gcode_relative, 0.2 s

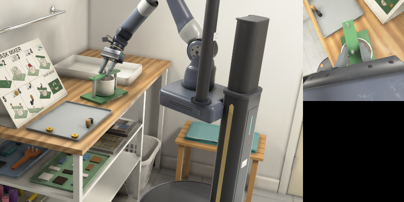R 460 220 124, -7 64 -77, 99 11 0, 34. Base. Camera -926 1540 769, 59 -72 -38, -76 -65 7

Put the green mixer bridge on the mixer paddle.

G91 G1 X0.0 Y-0.3 Z0.0 A0.0 B0.0 C0.0 S43.7
